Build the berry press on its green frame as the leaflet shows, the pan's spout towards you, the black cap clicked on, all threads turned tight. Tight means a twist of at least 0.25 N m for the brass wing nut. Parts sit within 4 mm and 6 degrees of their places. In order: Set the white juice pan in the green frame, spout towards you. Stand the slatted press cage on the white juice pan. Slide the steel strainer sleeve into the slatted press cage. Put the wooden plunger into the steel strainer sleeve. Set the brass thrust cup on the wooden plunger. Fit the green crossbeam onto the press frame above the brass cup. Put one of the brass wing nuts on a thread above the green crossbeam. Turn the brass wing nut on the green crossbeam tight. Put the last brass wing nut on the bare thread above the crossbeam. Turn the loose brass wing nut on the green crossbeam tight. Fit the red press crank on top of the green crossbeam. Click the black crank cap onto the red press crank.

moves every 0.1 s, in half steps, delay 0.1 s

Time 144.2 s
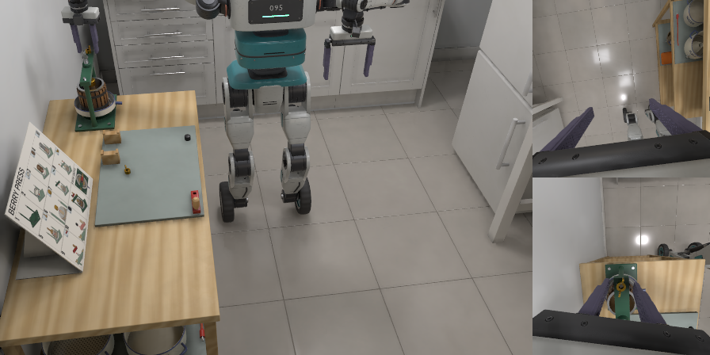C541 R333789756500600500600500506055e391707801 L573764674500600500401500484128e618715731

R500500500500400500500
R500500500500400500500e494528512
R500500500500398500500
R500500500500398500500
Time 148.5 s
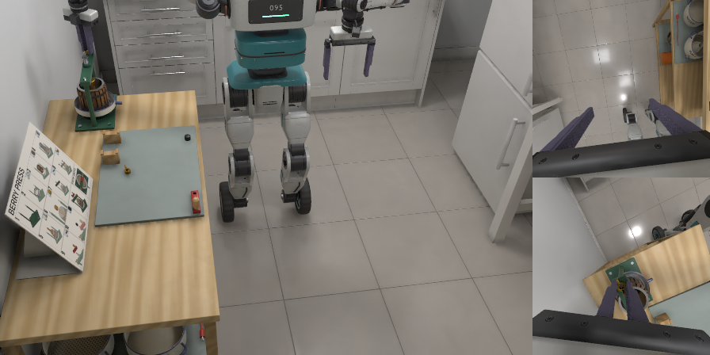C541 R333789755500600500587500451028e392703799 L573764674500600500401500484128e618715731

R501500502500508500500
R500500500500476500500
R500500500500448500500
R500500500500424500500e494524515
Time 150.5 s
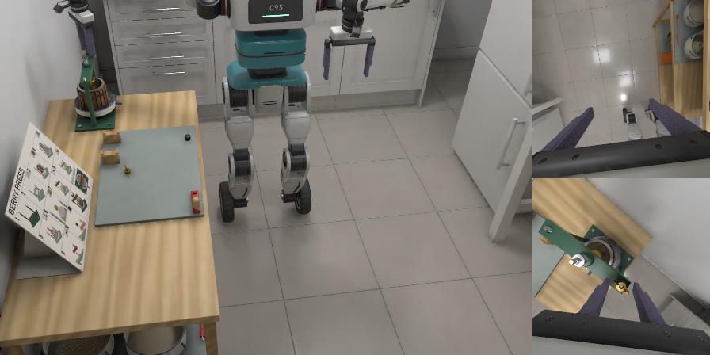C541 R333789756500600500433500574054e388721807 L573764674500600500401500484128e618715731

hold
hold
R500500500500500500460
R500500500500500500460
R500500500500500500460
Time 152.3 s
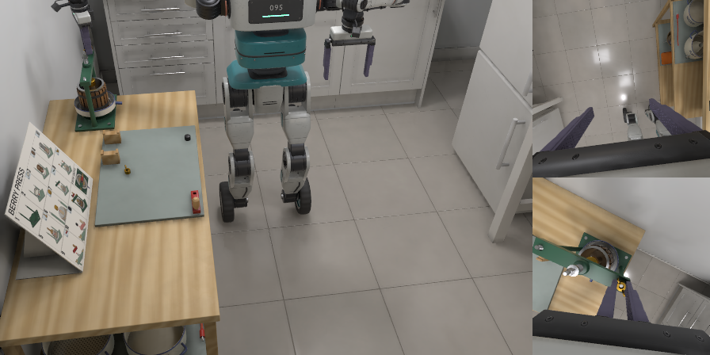C541 R333789756500600500465500594019e388720806 L573764674500600500401500484128e618715731

R500502500500600500500
R500502500500600500500e502484493
R500502500500602500500
R500502500500602500500
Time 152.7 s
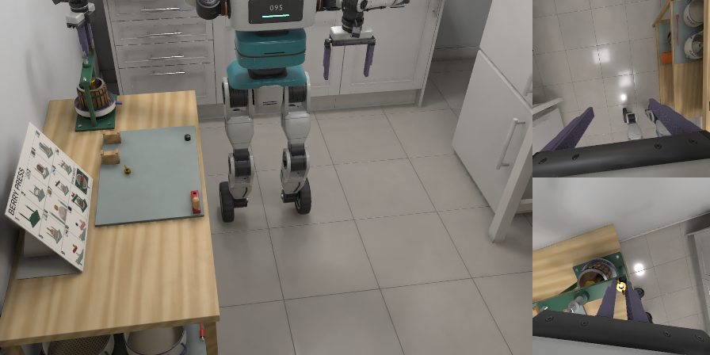C541 R333789755500600500539500592019e389715805 L573764674500600500401500484128e618715731

R500502500500602500500
R500502500500602500500e503482490
R500502500500602500500
R500502500499602498500
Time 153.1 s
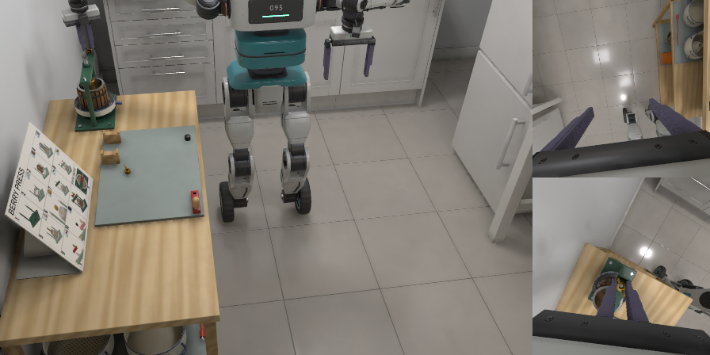C541 R333789755500600500592500538019e390710803 L573764674500600500401500484128e618715731

R500502500499600498500
R500502500502598499536e505478483
R501502502502584499500
R500502500500564500500
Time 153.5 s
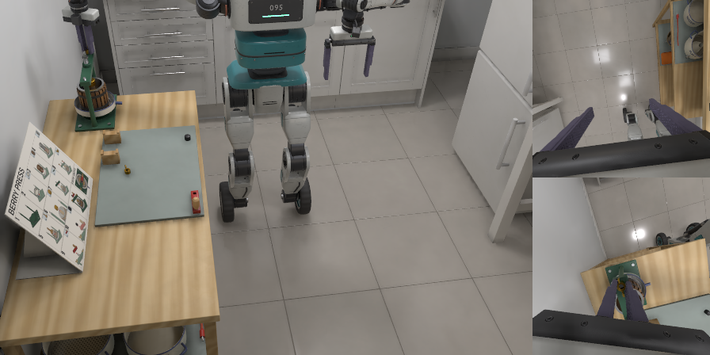C541 R333789755500600500593500465019e392705800 L573764674500600500401500484128e618715731

R500500500500536500500
R500500500500508500500
R500500500500476500500
R500500500500448500500
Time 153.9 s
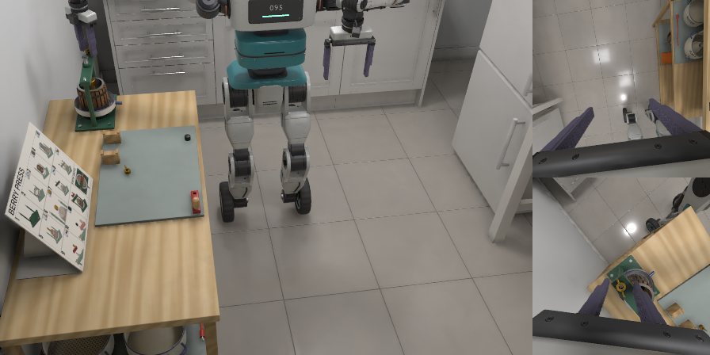C541 R333789756500600500579500439055e392702798 L573764674500600500401500484128e618715731

R500500500500424500500e493524516
R500500500500408500500
R500500500500400500500
R500500500500398500500e493528513
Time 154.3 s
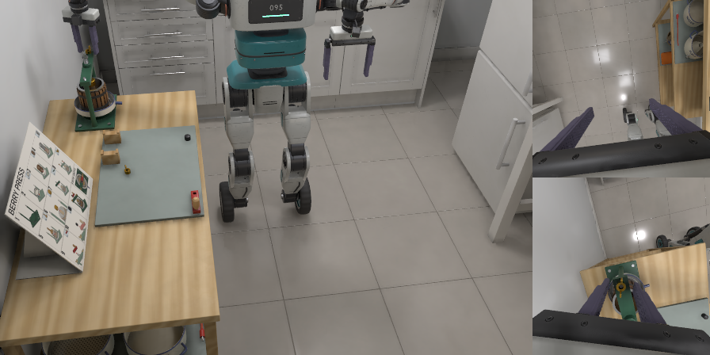C541 R333789756500600500599500487055e391707801 L573764674500600500401500484128e618715731

R500500500500400500500
R500500500500400500500
R500500500501398502500e493526511
R500500500501398502500
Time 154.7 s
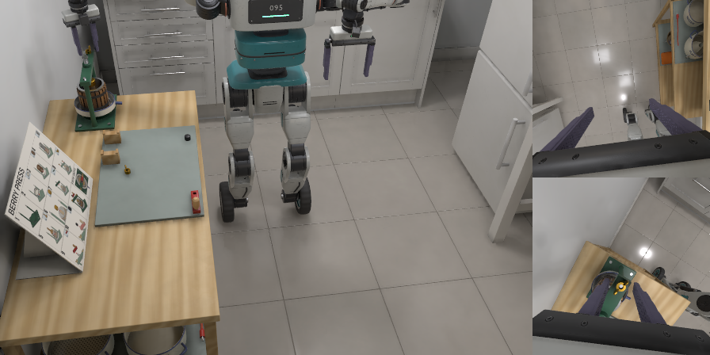C541 R333789756500600500581500559055e390712804 L573764674500600500401500484128e618715731

R500500500500400500500
R500500500500400500500
R500500500500398500500
R500500500500398500500e495524507
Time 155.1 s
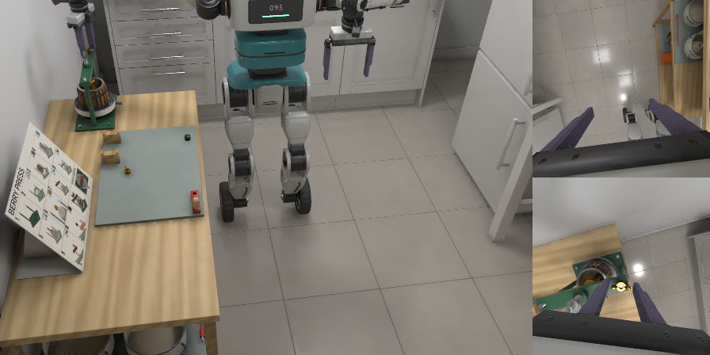C541 R333789756500600500508500600055e389718806 L573764674500600500401500484128e618715731

R500500500500398500500
R500500500500402500500
R500500500500416500500
R500500500500436500500
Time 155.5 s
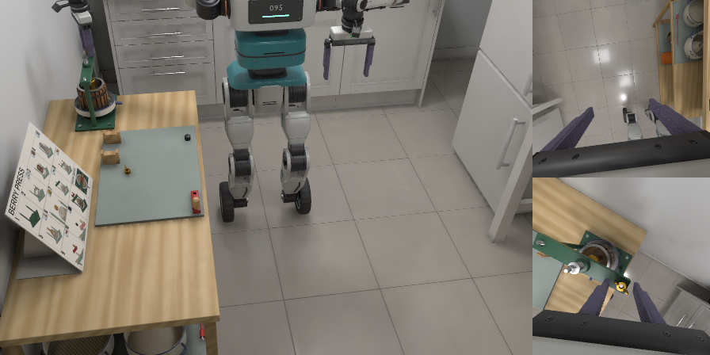C541 R333789756500600500444500583055e388721807 L573764674500600500401500484128e618715731

R500500500500464500500
hold
hold
R500500500500500500460
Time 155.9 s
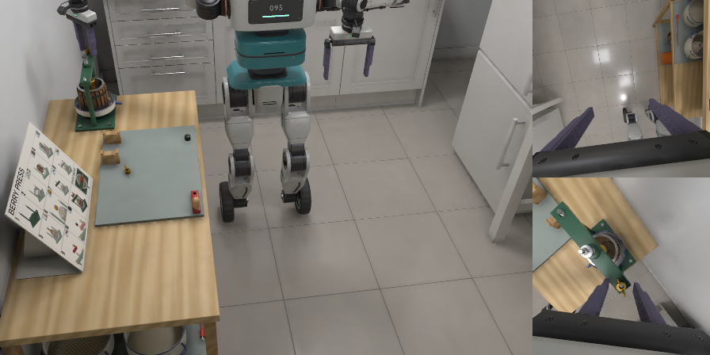C541 R333789756500600500422500562055e388722807 L573764674500600500401500484128e618715731

R500500500500500500460
R500500500500500500460
hold
R500500500500500500468
hold
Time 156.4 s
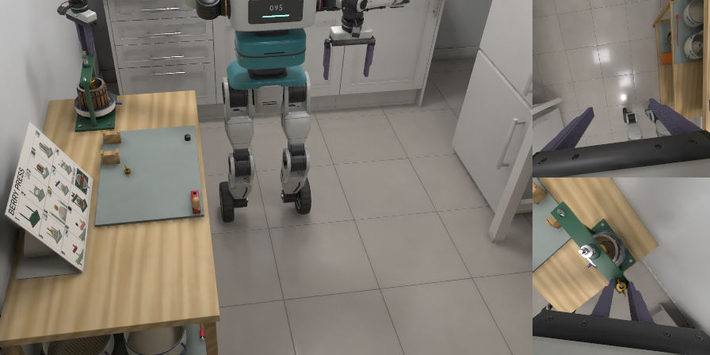C541 R333789756500600500422500562020e388722807 L573764674500600500401500484128e618715731

hold
hold
hold
hold
R500500500500526500500e497504500
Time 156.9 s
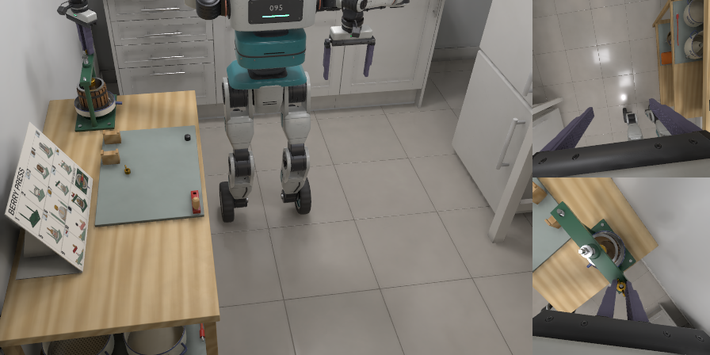C541 R333789756500600500422500562019e388722807 L573764674500600500401500484128e618715731

R500500500500554500500
R500500500500578500500
R500500500500594500500
R500502500500600500500e503484495
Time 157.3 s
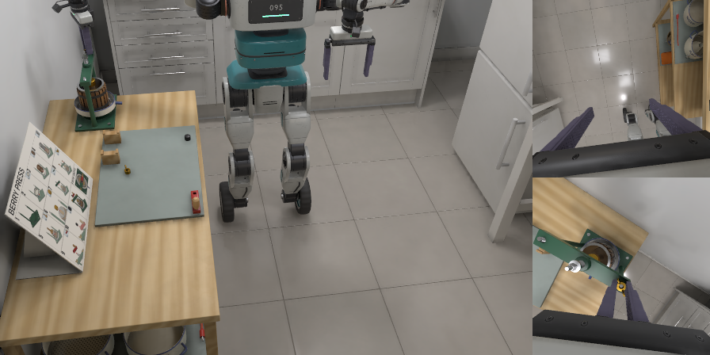C541 R333789756500600500465500594019e388719806 L573764674500600500401500484128e618715731

R500502500500600500500
R500502500500602500500
R500502500500602500500e503482495
R500502500500602500500
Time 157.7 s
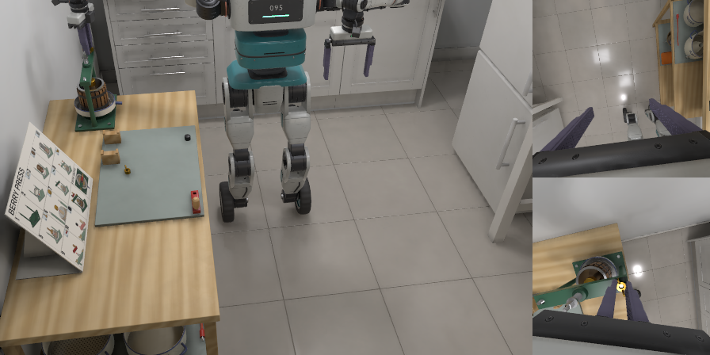C541 R333789755500600500531500595019e389716805 L573764674500600500401500484128e618715731

R500502500500602500500
R500502500500600500500e504482492
R500502500500600500500
R500502500500602500500
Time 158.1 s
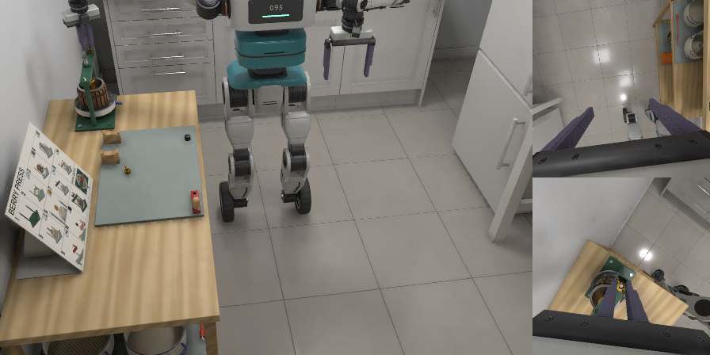C541 R333789755500600500592500539019e390711803 L573764674500600500401500484128e618715731

R501502502500602500500
R500502500500602500500e504478486
R500502500500598497536
R500502500500584497500
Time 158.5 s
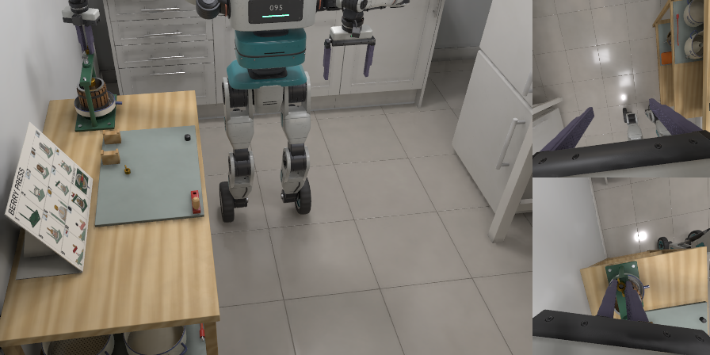C541 R333789755500600500594500465019e391706800 L573764674500600500401500484128e618715731

R500500500500566500500
R501500502500536500500
R501500502500508500500
R500500500500476500500e496512508
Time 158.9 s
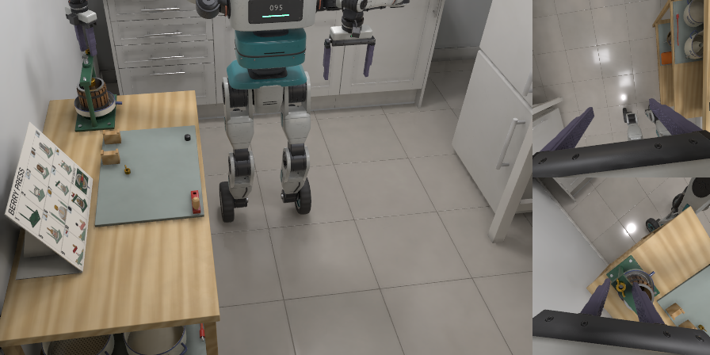C541 R333789756500600500578500438055e392703798 L573764674500600500401500484128e618715731

R499500498500448500500
R499500498500424500500
R500500500500406500500
R500500500500400500500e494528518
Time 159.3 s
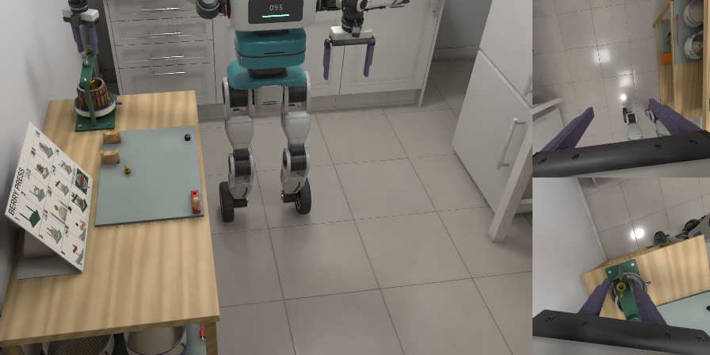C541 R333789756500600500597500478055e391706800 L573764674500600500401500484128e618715731

R500500500500400500500
R500500500500398500500
R500500500501398502500e494526512
R500500500501400502500
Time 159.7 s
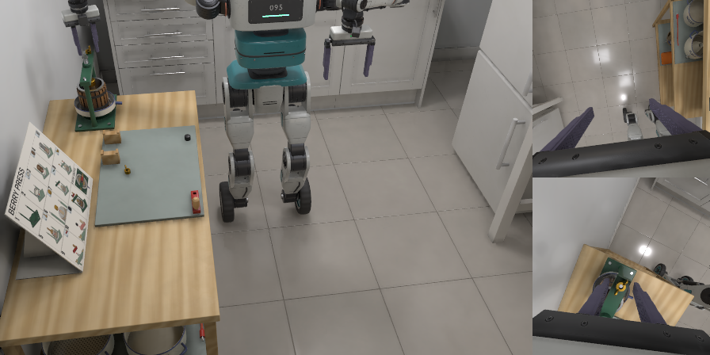C541 R333789756500600500586500552055e390711803 L573764674500600500401500484128e618715731

R500500500500400500500
R500500500500398500500
R500500500500398500500e496522508
R500500500500398500500
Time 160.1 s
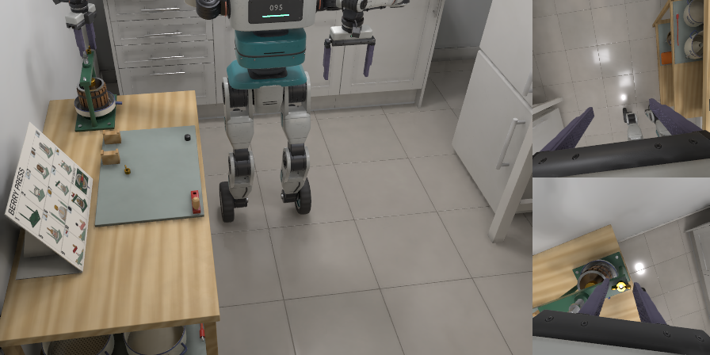C541 R333789756500600500526500597055e389716805 L573764674500600500401500484128e618715731

R500500500500400500500
R500500500500400500500e497518505
R500500500500402500500
R500500500500416500500
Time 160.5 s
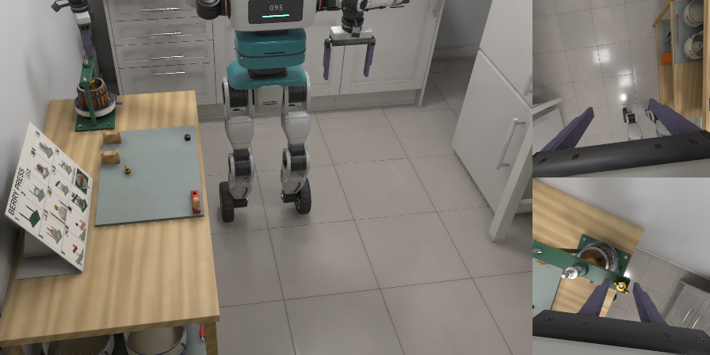C541 R333789755500600500452500588055e388720807 L573764674500600500401500484128e618715731

R500500500500434500500e497514502
R500500500500464500500
R498500501500488500500
hold
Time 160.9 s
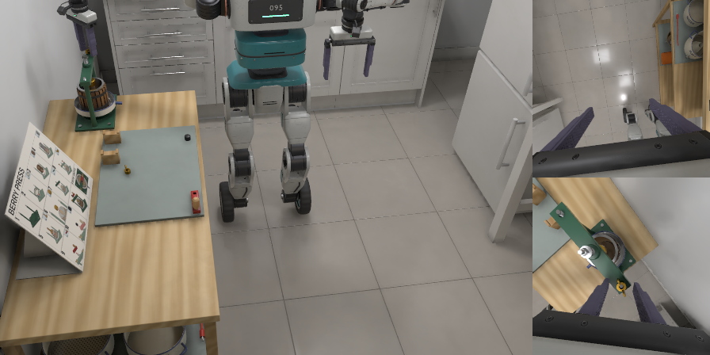C541 R333789756500600500422500562055e388723807 L573764674500600500401500484128e618715731

R500500500500502500460
R500502500500502500460
R500502500500500500460
hold
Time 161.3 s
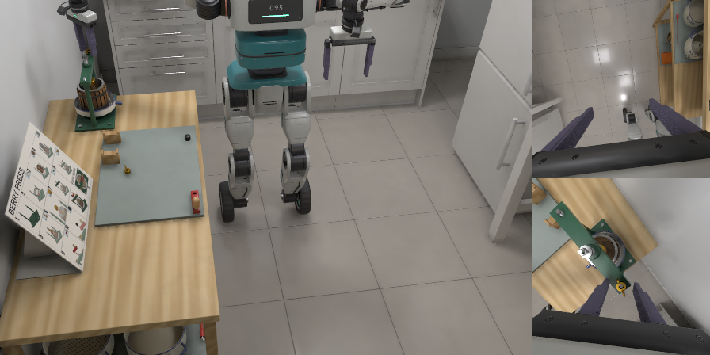C541 R333789756500600500422500562055e388723807 L573764674500600500401500484128e618715731

R500500500500500500462
hold
hold
hold
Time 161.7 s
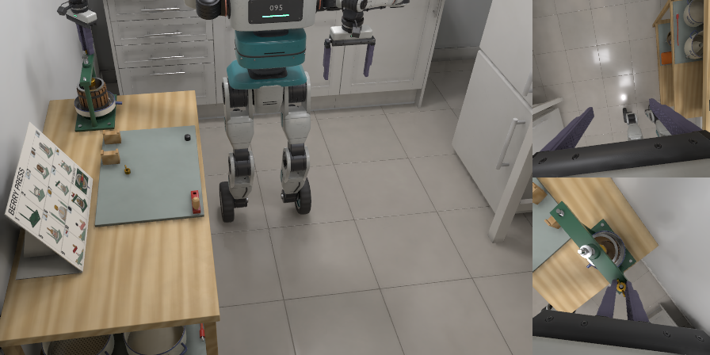C541 R333789756500600500422500562019e388723807 L573764674500600500401500484128e618715731

hold
hold
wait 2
R500500500500528500500
R500500500500558500500
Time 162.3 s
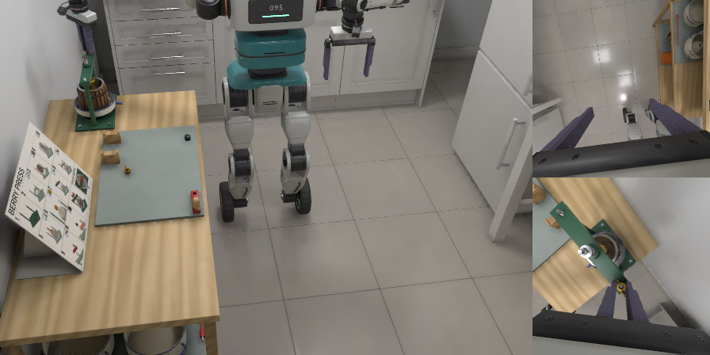C541 R333789756500600500423500564019e388723807 L573764674500600500401500484128e618715731

R500500500500582500500
R500500500500598500500e502488496
R500500500500604500500
R500500500500606500500
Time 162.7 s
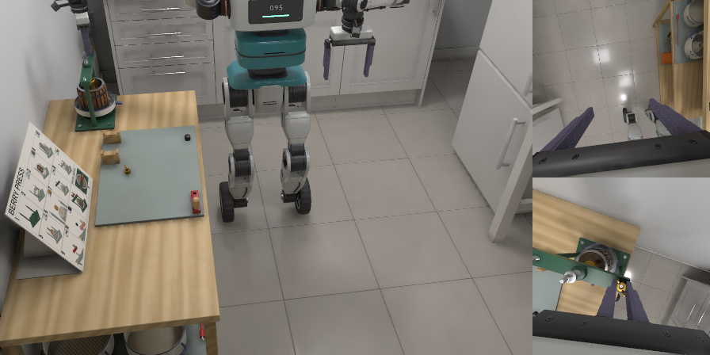C541 R333789756500600500478500597019e388720807 L573764674500600500401500484128e618715731

R500500500500608500500
R500500500500608500500e502482493
R500500500500608500500
R500500500500604500535
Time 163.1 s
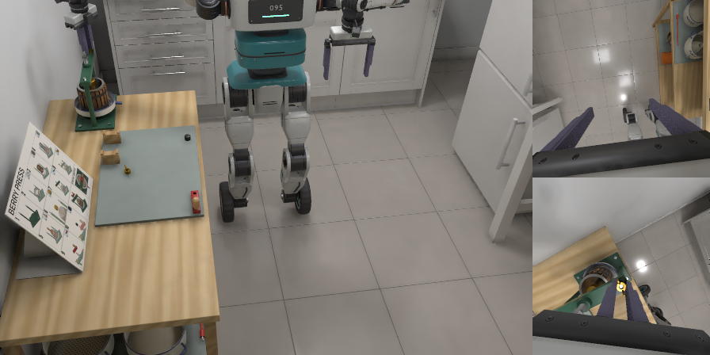C541 R333790755500600500563500577019e389714805 L572764674500600500401500484128e618715731

R500500500500588500500
R500500500500568500500e503488495
R500500500500540500500
R500500500500510500500
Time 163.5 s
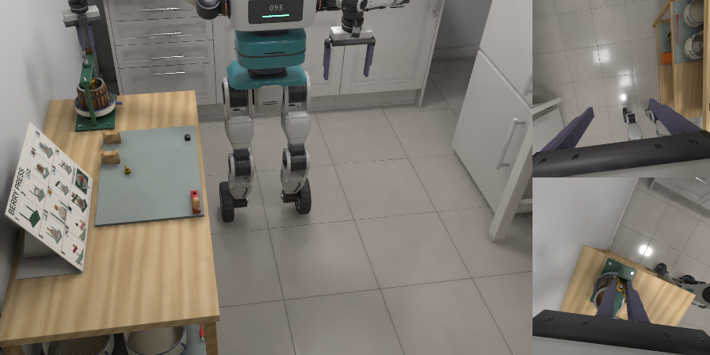C541 R333790755500600500593500538032e390711803 L573764674500600500401500484128e618715731

R500500500500476500500
R500500500500448500500
R500500500500422500500
R500500500500406500500e494528512
